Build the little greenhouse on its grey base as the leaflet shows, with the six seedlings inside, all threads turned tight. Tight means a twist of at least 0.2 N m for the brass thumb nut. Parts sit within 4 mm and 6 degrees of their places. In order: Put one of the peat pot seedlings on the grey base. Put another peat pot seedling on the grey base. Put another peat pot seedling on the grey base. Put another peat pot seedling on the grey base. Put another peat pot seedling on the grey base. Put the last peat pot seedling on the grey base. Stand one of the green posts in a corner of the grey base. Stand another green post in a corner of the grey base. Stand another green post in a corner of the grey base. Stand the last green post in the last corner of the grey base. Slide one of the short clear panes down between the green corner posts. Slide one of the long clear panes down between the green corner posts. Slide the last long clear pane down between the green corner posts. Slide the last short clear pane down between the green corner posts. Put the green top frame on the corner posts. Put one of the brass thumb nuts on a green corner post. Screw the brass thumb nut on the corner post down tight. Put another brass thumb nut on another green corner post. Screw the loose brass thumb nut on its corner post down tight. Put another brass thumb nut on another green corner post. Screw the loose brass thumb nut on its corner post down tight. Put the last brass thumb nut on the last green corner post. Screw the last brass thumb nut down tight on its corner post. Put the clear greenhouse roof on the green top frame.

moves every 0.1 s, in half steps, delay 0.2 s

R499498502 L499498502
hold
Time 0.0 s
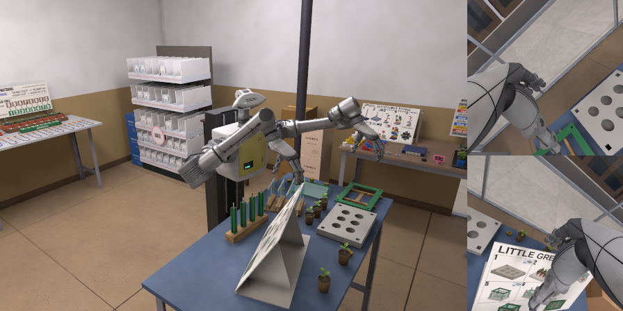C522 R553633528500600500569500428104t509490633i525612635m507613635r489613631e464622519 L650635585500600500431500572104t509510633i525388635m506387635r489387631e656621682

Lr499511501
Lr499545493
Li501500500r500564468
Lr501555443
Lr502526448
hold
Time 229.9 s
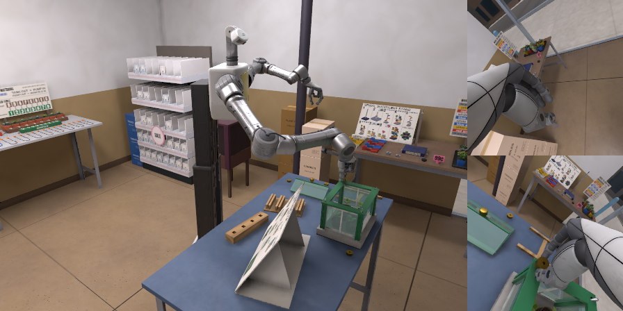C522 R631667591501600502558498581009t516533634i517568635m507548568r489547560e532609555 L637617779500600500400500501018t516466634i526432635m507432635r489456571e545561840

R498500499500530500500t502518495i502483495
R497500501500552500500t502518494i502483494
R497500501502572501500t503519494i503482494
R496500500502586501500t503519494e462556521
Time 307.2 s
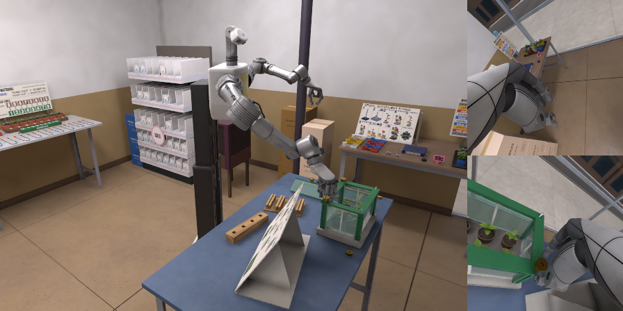C522 R598666544499600499577500436018t515527634i516574635m507548574r489543570e507570537 L637617779500600500400500501018t516466634i526432635m507432635r489456571e545561840

R496498500504450497500m500500502
R498498499503482499500m500500502
Rm500500502
R500498500501500498500m500500502
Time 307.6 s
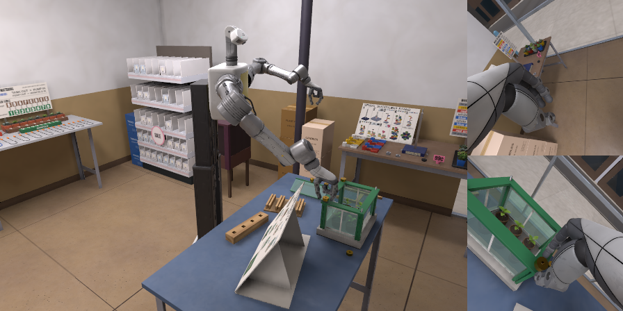C522 R597666544500600500593500463018t515527634i516574635m507547576r489544571e502566536 L637617779500600500400500501018t516466634i526432635m507432635r489456571e546561840

Rm500500502
Rm500500502
Rt500501500i500499500m500500503
R498500499t501505500i500496500
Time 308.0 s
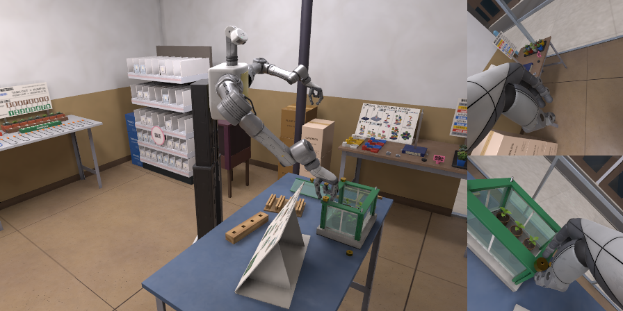C522 R597666544500600500593500463018t515527634i516574635m507547579r489544571e501566536 L637617779500600500400500501018t516466634i526432635m507432635r489456571e545561840

R500502500
Ri500496500
Rt500504500i500496500
R497498501500504500500t500499500i501496500
R497498501500510500500i501495500
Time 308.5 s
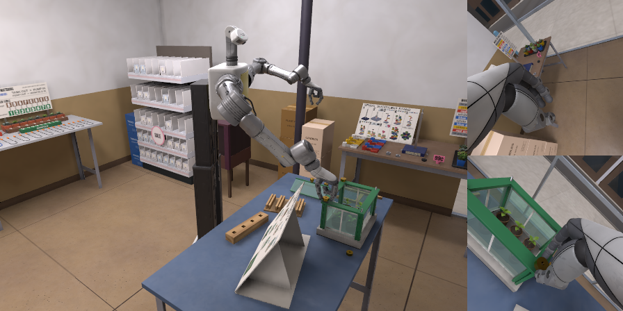C522 R598667544500600500593500463012t515531634i516571635m507547580r489544571e502567536 L637617779500600500400500501018t516466634i526432635m507432635r489456571e545561840

R497500501500532500500t500504499i500496499e515510501
R497500501500556500500t501514497i501490497m500500497r500500498
R499498502500578500500t502522494i502484494r500500497
R499498502499592502500t502521494i503483494m500500496r500500497e553536510
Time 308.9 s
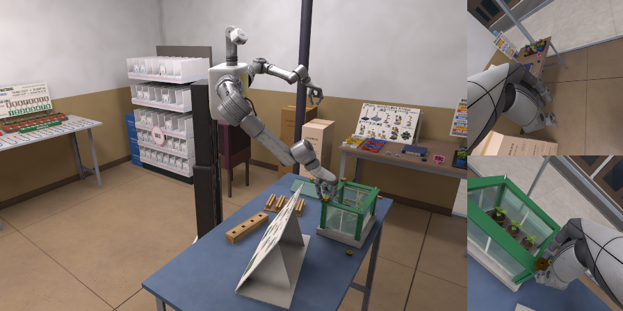C522 R597667544501600501582500442010t515531634i517568635m507547580r489544571e504568536 L637617779500600500400500501018t516466634i526432635m507432635r489456571e545561840

R499498502499600502500t502521493i503481493m500500497r500500497
R499498502499602502500t502521493m500500497r500500497e579542521
R499498502499602502500t502521493m500500497r500500497
R499498502498600504500t502521494i503482494m500500497r500500497
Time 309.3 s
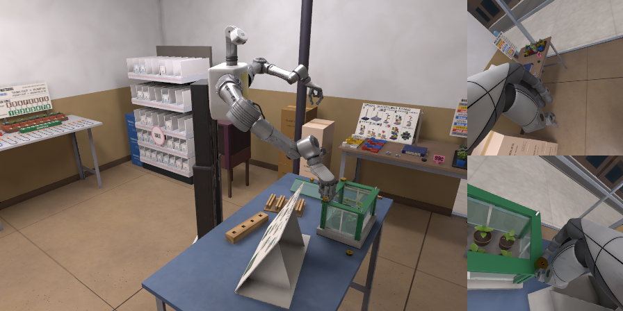C522 R597667544501600502532501405008t516533634i517567635m507548576r489544567e516576539 L637617779500600500400500501018t516466634i526432635m507432635r489456571e546561840

R499498502498602504500t502521494m500500497r500501497e574540532
R499498502498596504500t502521493m500500497r500501497
R499498502498560504500t502521493m500500497r500501497
Rt502520493m500500497r500501498
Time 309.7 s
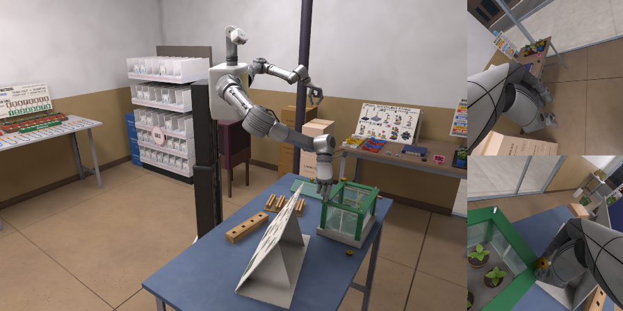C522 R597667544502600501458501409008t516533634i517567635m507548572r489544563e529584544 L637617779500600500400500501018t516466634i526432635m507432635r489456571e545561840

Rt502520493m500500497
R498498499500500500500t502520493i503481493m500501498r500502499
Rt501515495i502485495r500501499
Rt501505499i501495499m500500501r500499500
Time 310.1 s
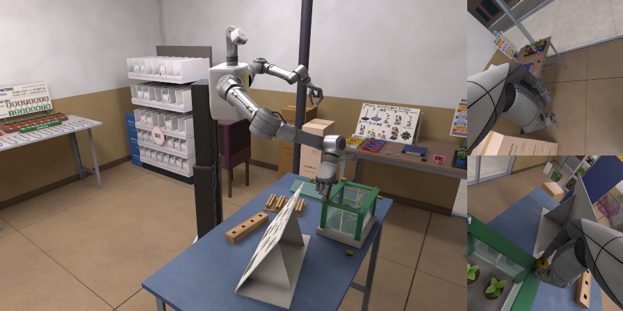C522 R597667544500600500443500418008t516533634i516568635m507548568r489546561e531585546 L637617779500600500400500501018t516466634i526432635m507432635r489456571e545561840

Rt500499500i500501500r500499501
R498496499500498500500
R496494498500492500500i500501500
R496496498500470500500t500499500
R498498499500444500500t500498500i500503500
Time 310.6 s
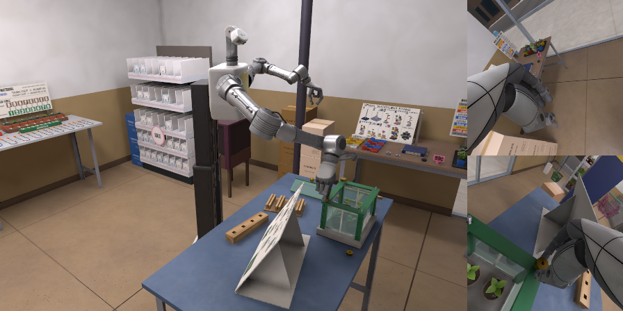C522 R598666544500600500445500417011t515531634i516570636m508548569r489545561e531585545 L637617779500600500400500501018t516466634i526432635m507432635r489456571e545561840

R497498501501424498500t499495500i500504500m500500502r500499503e459470479
R496498500501412498500m499500504r500499506
R496498500501406498500t500498500m499500506r500499506
R496500500501406498500m500499504r500499506
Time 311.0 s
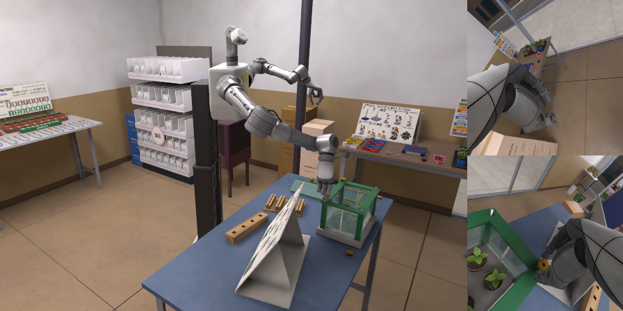C522 R598666544500600500486500401016t515528634i516573636m507548570r489545563e522579541 L637617779500600500400500501018t516466634i526432635m507432635r489456571e545561840

R496500500501406498500m500500503r500499504e439460482
R497498501502406496500m500500502r500499503
R497498501502406496500m500500502
R496498500501414498500m500500502r500500501
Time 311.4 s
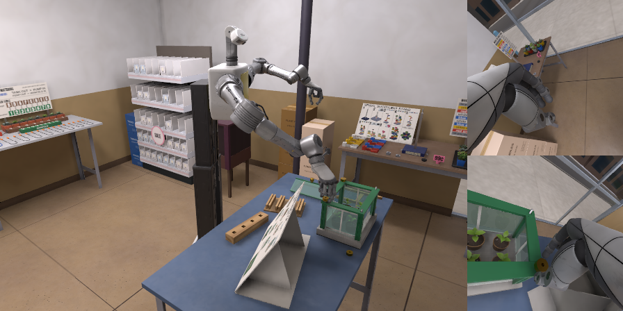C522 R598666543499600500554500416018t515527634i517574636m507547575r489543570e509571537 L637617779500600500400500501018t516466634i526432635m507432635r489456571e545561840

R496498500501448498500m500500502
R496498500504482497500m500500502
R498498499m500500502
R498498499501500498500m500500502
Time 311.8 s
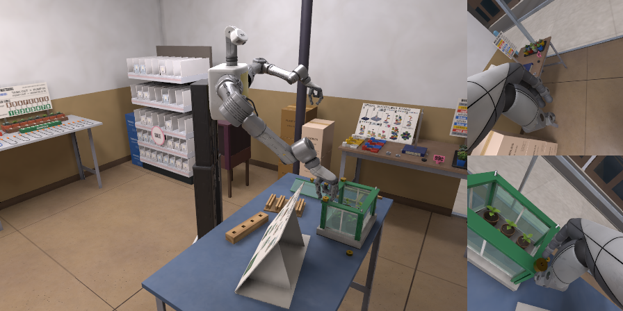C522 R597666544500600500587500451017t515527634i517574636m507547578r489543571e503567536 L637617779500600500400500501018t516466634i526432635m507432635r489456571e545561840

hold
hold
R497500501t501502500i500498500
R497502501500498500500t501506500i500494500
